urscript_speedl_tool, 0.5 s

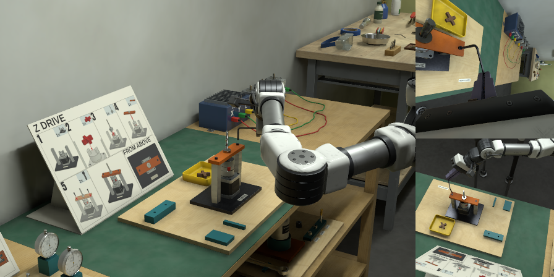R 152 560 1587, 1 65 76, 1 -76 65, 3. Base. Camera 761, 0 35 94, 100 0 0

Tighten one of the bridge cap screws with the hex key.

speedl(in_tool([0.001, -0.017, 0.018, 0.00, 0.01, -0.03]), a=5)
rq_move(255)
set_base([0.000, 0.000, 0.000])
